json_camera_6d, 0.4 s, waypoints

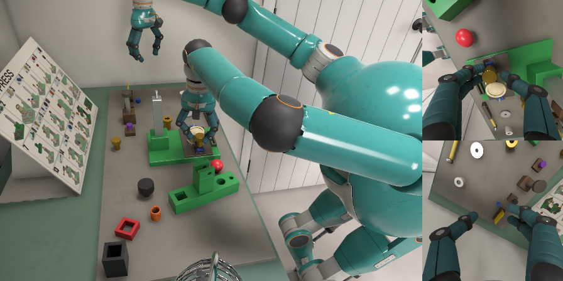R -210 -285 1004, -4 79 61, -65 44 -62, 51, tips 0 -35 145, 12 34 146, -12 34 146. L -37 -15 851, -4 78 62, -100 -8 5, 28, tips 0 22 145, 12 -21 147, -12 -24 148. Base. Camera 599, 5 -79 -61
{"right": {"position": [-0.210, -0.285, 1.004], "rotation": [0.762, 0.421, -0.492, -0.646, 0.442, -0.623], "gripper": 0.051, "thumb": [0.000, -0.035, 0.145], "index": [0.012, 0.034, 0.146], "middle": [-0.012, 0.034, 0.146]}, "left": {"position": [-0.037, -0.015, 0.851], "rotation": [-0.090, 0.616, -0.782, -0.995, -0.084, 0.049], "gripper": 0.028, "thumb": [0.000, 0.022, 0.145], "index": [0.012, -0.021, 0.147], "middle": [-0.012, -0.024, 0.148]}, "base": [0.000, 0.000, 0.000]}

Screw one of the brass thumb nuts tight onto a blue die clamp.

{"right": {"position": [-0.211, -0.285, 1.005], "rotation": [0.756, 0.425, -0.498, -0.653, 0.439, -0.618], "gripper": 0.051, "thumb": [0.000, -0.035, 0.145], "index": [0.012, 0.034, 0.146], "middle": [-0.012, 0.034, 0.146]}, "left": {"position": [-0.037, -0.015, 0.851], "rotation": [0.746, 0.443, -0.497, -0.664, 0.450, -0.597], "gripper": 0.028, "thumb": [0.000, 0.023, 0.145], "index": [0.012, -0.021, 0.147], "middle": [-0.012, -0.022, 0.147]}, "base": [0.000, -0.001, 0.001]}
